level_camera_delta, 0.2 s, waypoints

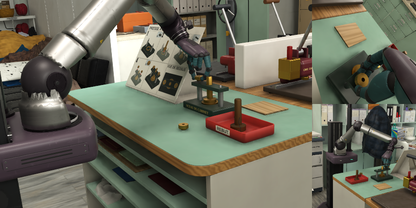R 132 273 1309, 0 100 0, 79 0 -61, 22, tips 14 27 125, 23 64 125, 6 65 125, -10 43 56, -22 42 51. Camera 382, -2 27 96, 100 7 0

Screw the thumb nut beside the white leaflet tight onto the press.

R500497499500471500499t500498500i500501500m500501500r500500500l500500500
